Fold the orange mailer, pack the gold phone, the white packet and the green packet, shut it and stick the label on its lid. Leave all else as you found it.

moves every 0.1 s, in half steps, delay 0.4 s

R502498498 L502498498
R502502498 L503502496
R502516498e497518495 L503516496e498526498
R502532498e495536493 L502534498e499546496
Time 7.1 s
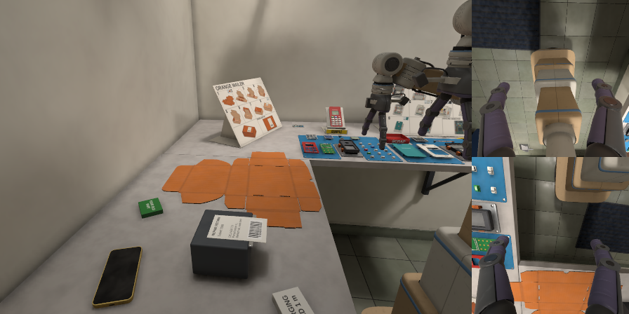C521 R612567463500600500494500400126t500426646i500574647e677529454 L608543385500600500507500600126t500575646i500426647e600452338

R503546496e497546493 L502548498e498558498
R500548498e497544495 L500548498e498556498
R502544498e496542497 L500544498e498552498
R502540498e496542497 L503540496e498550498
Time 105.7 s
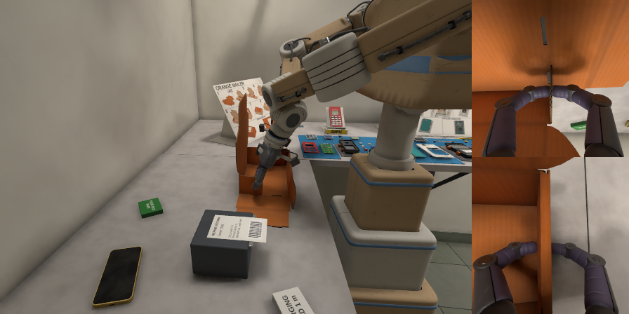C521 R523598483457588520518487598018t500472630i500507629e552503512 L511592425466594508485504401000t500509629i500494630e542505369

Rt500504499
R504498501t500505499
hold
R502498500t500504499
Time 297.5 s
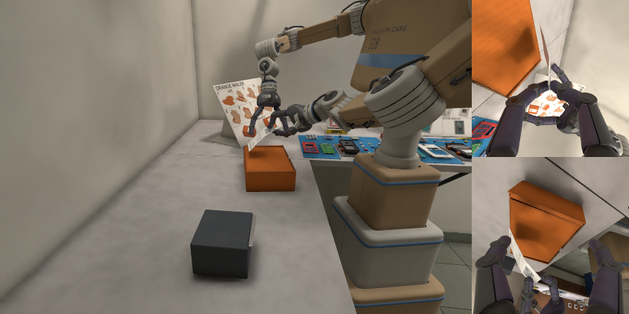C521 R528568484501591459594514532125t500429646i500571646e556489556 L528559464436544563443418499000t500506645i500493646e569518362

L503498496
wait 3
L504506499
L506518499
L509532498
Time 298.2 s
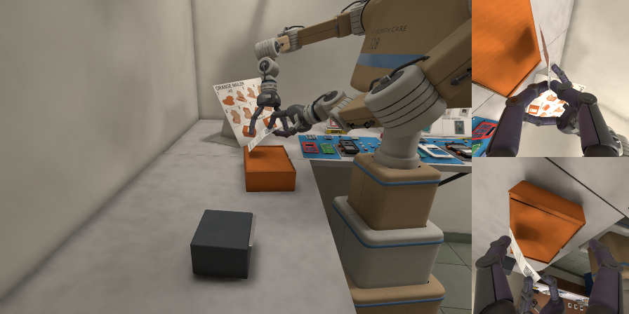C521 R528568484501591459594514532125t500429646i500571646e556489556 L528559464436544563443418499000t500506646i500493646e569518362

R503498496 L513540498
R505502483 L516542499
R507508465 L516540499
R508514445 L517534497
R508518434 L517526497
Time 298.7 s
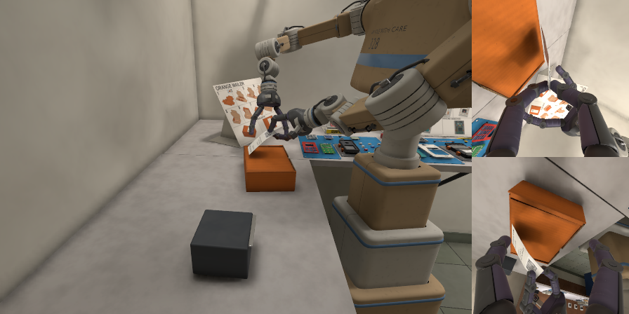C521 R528568484501591459594514532125t500429646i500571646e556489556 L528563464436544563443418499000t500506646i500493646e571520362

R509514443 L513518498
R507508463 L510512500
R506502481
hold
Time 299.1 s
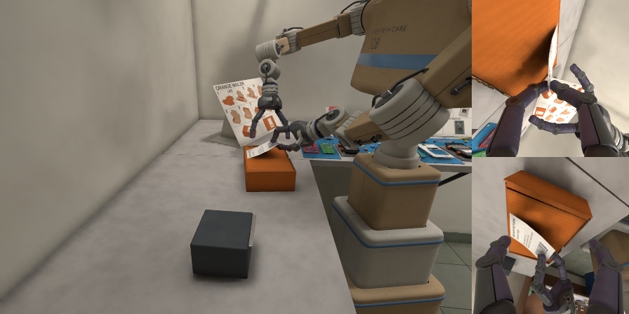C521 R529570478501591459594514532125t500429646i500571646e553491552 L531572464436544563443418499000t500506646i500493646e574524365

hold
hold
R497516506
R492534511
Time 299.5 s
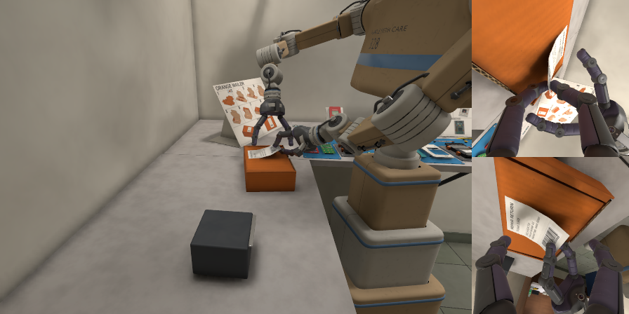C521 R530573469501591459594514532125t500429646i500571646e550494545 L533575464436544563443418499000t500506646i500493646e576526366

R494538509 L502498498
R499534504
R506530501502500500500
R508522500
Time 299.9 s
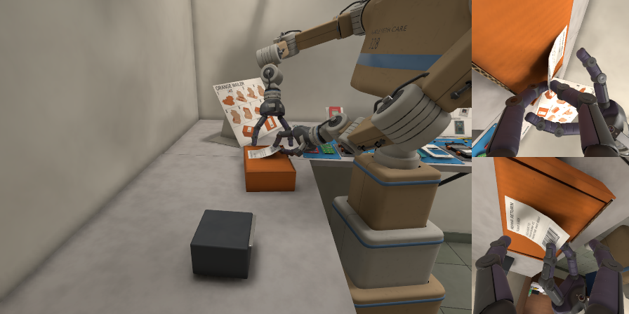C521 R530574470501591459594514532125t500429646i500571646e551495545 L533575464436544563443418499000t500506646i500493646e576526366

R508514500
hold
Rt500505501 Lt500496498i500506497
Rt500505502 Lt500495498i500507497
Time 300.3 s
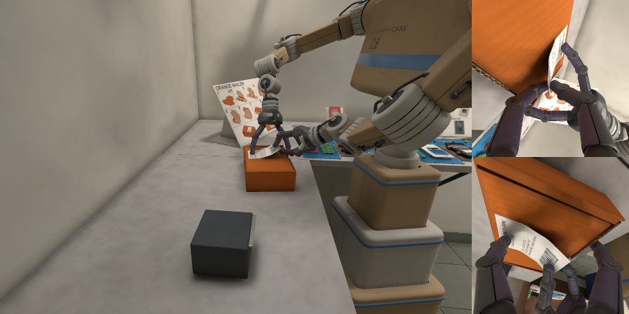C521 R529582471501591459594513532125t500428646i500571646e552499544 L533575464436544563443418499000t500506646i500493646e576526366

Rt500506502 Lt500497499i500505498
Lt500498499i500503499
Rt500507503 Lt500499500i500501500
Rt500508503 L502496498t500501500i500499500
